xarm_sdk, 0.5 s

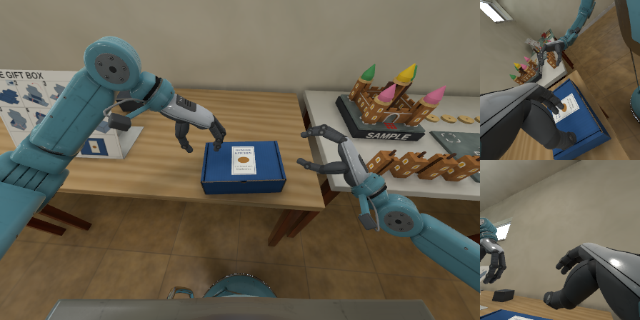R 440 -160 1001, 49 81 -31, 64 -10 77, 50, tips 15 15 124, 21 80 125, 4 79 126. L 450 95 995, 0 2 -100, -17 98 2, 50, tips 15 -14 124, 22 -80 126, 4 -79 125. Base. Head 0 52. Camera 165 0 1302, 62 0 -78, 0 -100 0
right.set_servo_cartesian([439.8, -160.1, 1001.1, 112.0, -34.3, 135.9])
right.set_gripper_position(442)
right.move_thumb(15.2, 14.6, 124.2)
right.move_index(21.4, 79.5, 125.3)
right.move_middle(4.3, 79.4, 125.5)
left.set_servo_cartesian([450.5, 95.3, 995.3, 179.0, 0.0, -170.0])
left.set_gripper_position(447)
left.move_thumb(15.3, -14.2, 124.1)
left.move_index(21.5, -79.8, 125.6)
left.move_middle(4.0, -79.4, 125.2)
base.move(0.0, 0.0, 0.0)
head.move(0.1, 51.6)

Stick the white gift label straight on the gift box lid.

finish()
